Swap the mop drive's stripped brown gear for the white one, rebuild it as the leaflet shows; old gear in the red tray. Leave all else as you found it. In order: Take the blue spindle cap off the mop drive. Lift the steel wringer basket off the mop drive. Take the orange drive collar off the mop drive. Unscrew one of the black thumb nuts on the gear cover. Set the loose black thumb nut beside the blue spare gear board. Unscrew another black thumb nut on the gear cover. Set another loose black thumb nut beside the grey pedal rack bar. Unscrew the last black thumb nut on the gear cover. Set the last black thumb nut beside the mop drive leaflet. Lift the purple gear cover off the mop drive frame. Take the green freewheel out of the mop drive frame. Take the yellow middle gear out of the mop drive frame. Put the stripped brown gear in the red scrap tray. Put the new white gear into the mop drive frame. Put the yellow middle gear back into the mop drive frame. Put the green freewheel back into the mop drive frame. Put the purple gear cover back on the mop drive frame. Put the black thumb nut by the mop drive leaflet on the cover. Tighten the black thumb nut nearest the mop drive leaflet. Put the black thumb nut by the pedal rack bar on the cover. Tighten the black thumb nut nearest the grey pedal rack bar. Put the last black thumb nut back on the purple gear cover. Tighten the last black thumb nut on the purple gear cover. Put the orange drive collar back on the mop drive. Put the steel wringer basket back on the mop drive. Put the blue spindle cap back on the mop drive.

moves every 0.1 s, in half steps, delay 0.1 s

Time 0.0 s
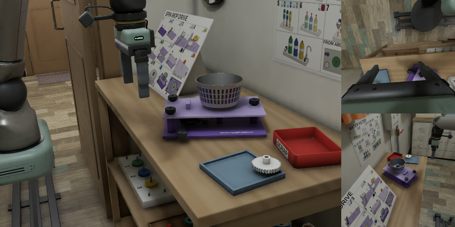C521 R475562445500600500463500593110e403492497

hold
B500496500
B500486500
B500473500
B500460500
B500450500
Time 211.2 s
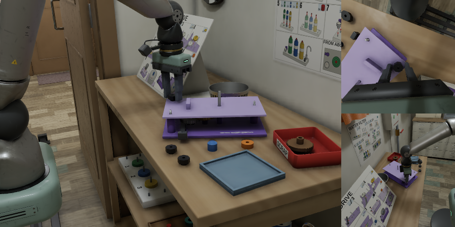C521 R494589507500600500422499563036e428492459

R500500500500384500500
R500500498500384500500
R500500500500382500500
R498500500500382500500
R500500502500384500500e526518463
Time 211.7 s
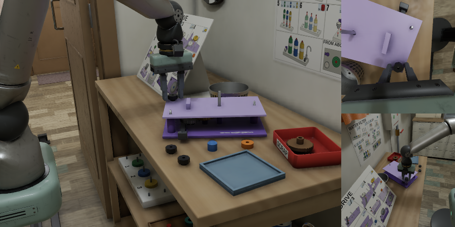C521 R494589507500600500410500457036e432494452

R500500500500384500500
R502500500500384500500
R500500500500384500500
R500502500500386500500
R500502500500400500500e535532459
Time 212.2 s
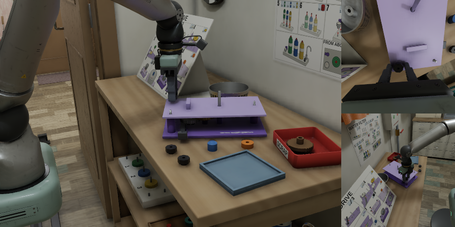C521 R494589507500600500499500400036e440500442

R500500500500422500500
R500500500500456500500
hold
hold
hold
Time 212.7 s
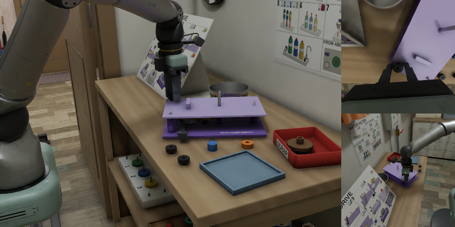C521 R494589507500600499545499411036e446505435

R500500500500500500464
hold
hold
hold
R500500500500518500500
R500500500500548500500
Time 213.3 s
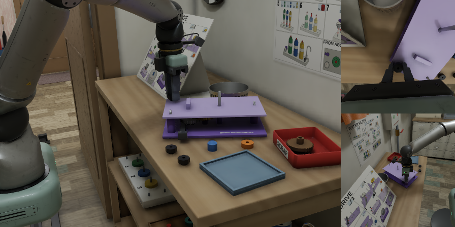C521 R494589507500600500540500409025e445505436

R500500500500578500500
R500500500500602500500
R500500500500612500500
R500500500500616500500
R500500500500618500500
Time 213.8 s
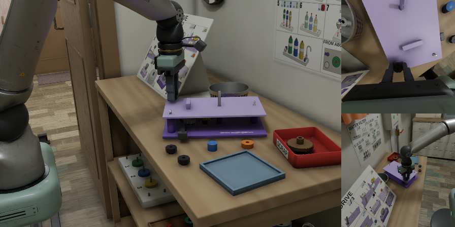C521 R494589507500600500460499408025e438498444

R500500502500616500500e476482533
R500500502500616500500
R500500502500616500500
R500500502500616498500
R500500502500616500500
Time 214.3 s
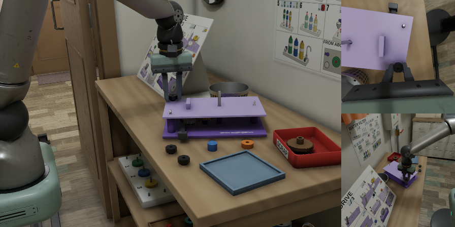C521 R494589507500600500400500496025e431493454

R502500502500618500500
R502500502500618500500e491496516
R502500502500616500500
R502500502500616500500
R502500502500616500500
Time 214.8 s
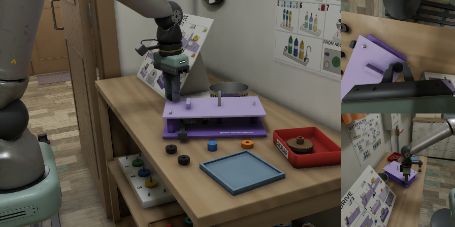C521 R494589507500600500453500588025e427491460

R504500501500616500500
R504500501500616500500
R504500499500616500500
R504500499500618500500
R504500499500618500500e499500506
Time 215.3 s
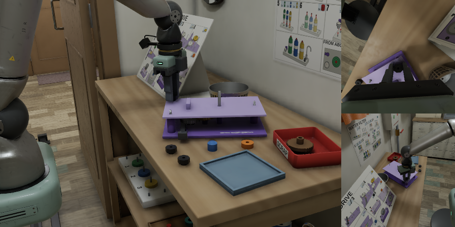C521 R494589507500600500567500574025e424490465

R504500499500616500500
R502500500500616500500
R502500500500608500500
R502500498500590500500
R502500498500562500500
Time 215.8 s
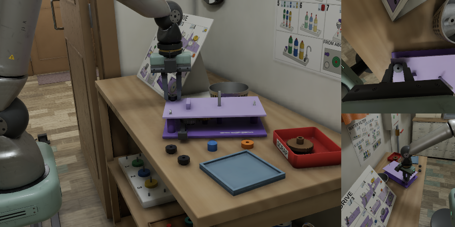C521 R494589507500600500599500488025e423490467

R502500498500528500500
hold
hold
R502500498500500500511
hold
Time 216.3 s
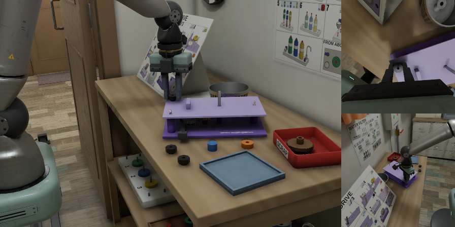C521 R494589507500600500595500468025e423490468

hold
hold
R498500500500494500500
R498500500500466500500
R500500500500434500500
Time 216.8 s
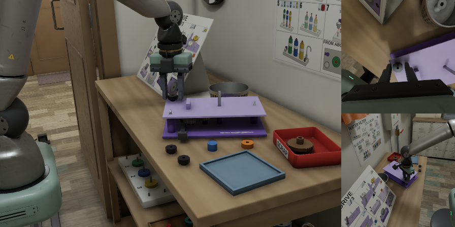C521 R494589507500600500598500479036e423490468

R500502500500408500500
R500500500500392500500
R500500500500386500500e509504484
R500500500500384500500
R500500500500384500500
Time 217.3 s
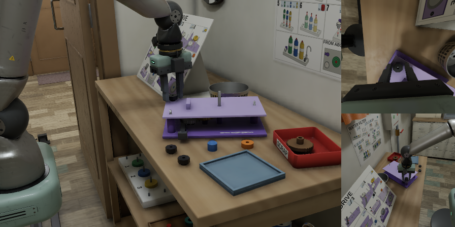C521 R494589507500600500571499571036e424491465

R500500502498382500500
R500500500498382500500
R500500500500382500500
R500500500500384500500e512504479
R500500500500384500500
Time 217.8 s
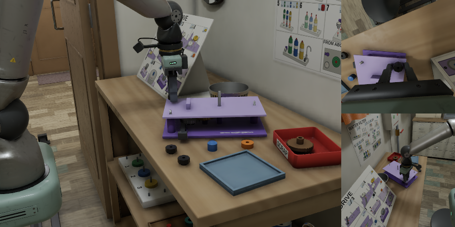C521 R494589507500600500467500594036e427491461

R500500500500384500500
R500500500500382500500
R502500500500382500500
R500500500500384500500
R500500500500384500500e519510472
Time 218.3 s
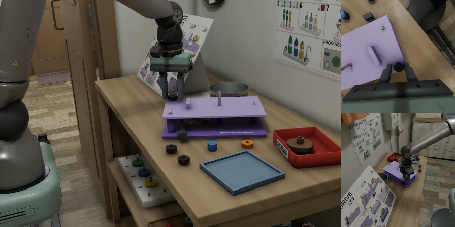C521 R494589507500600500403500522036e429492457

R500500500500384500500
R500500500500384500500
R498500500500382500500e524516465
R500502500500384500500
R500502500500384500500
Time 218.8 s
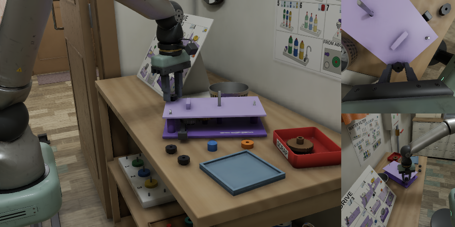C521 R494589507500600500446500416036e436497446

R500500500500384500500
R500500500500388500500e536530455
R500500500500400500500
R500500500500422500500
R500500500500456500500
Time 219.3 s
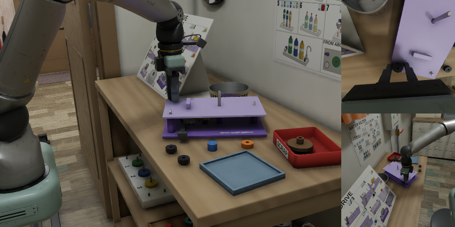C521 R494589507500600500534500406036e444503437

R500500500500486500500
R500500500
hold
R500500500500500500464
hold
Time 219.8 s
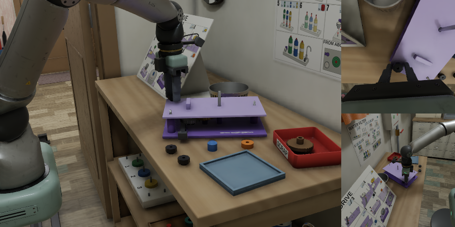C521 R494589507500600500545500411033e445505435

hold
hold
R500500500500506500500
R500500500500534500500
R500500500500564500500
R500500500500590500500
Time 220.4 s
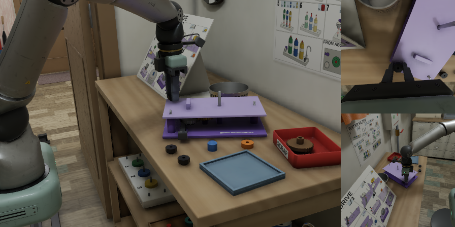C521 R494589507500600500535500406025e444503437

R500500500500608500500
R500500500500616500500
R500500502500618500500
R500500502500616500500
R500500502500616500500e477486531
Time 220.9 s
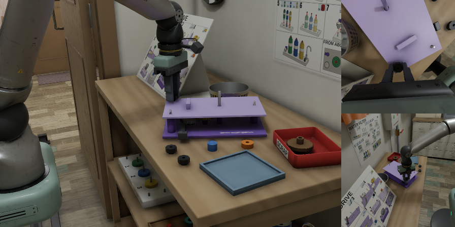C521 R494589507500600500440500420025e435496448

R500500502500616500500
R500500502500616500500
R500500502500616500500
R502500502500616500500
R502500502500616500500
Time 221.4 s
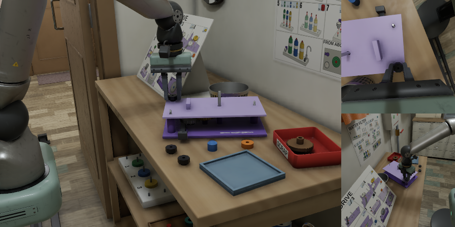C521 R494589507500600500402500518025e429492456

R502500502500616500500
R502500502500616500500e494498513
R502500502500616500500
R502500502500618500500
R502500502500618500500
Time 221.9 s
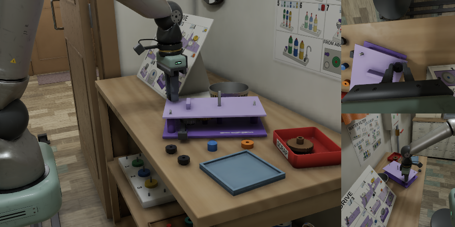C521 R494589507500600500473500596025e426491461

R502500502500616500500
R502500502500616500500
R502500500500616500500
R502500500500616500500
R502500500500616500500
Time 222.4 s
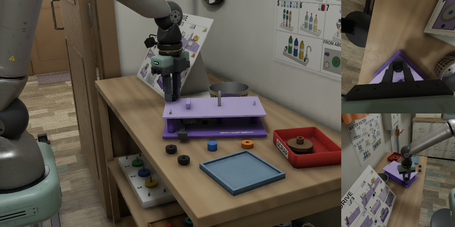C521 R494589507500600500575500566025e424490466

R502500500500614500500e499500504
R502500500500600500500
R502500500500578500500
R502500500500544500500
R502500500500516500500
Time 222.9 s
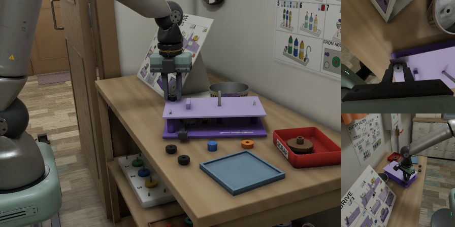C521 R494589507500600500597500475025e423490468

hold
hold
R502500500500498500511
hold
hold
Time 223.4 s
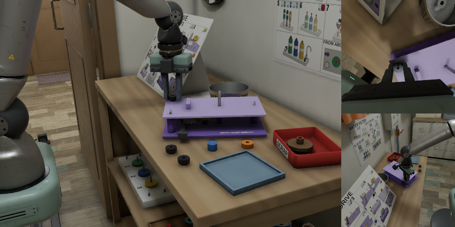C521 R494589507500600500595500468036e423490468

hold
R498502500500496500500
R498500500500476500500
R500500500500450500500
R500500500500422500500
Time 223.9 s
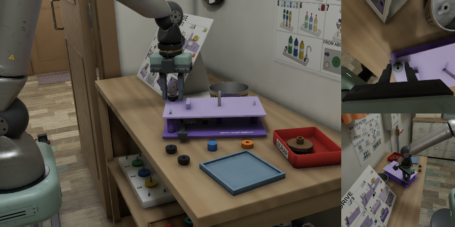C521 R494589507500600500598500481036e423490468

R500500500500400500500
R500500500500390500500
R500500500500388500500
R500500500500388500500e509502484
R500500500500388500500
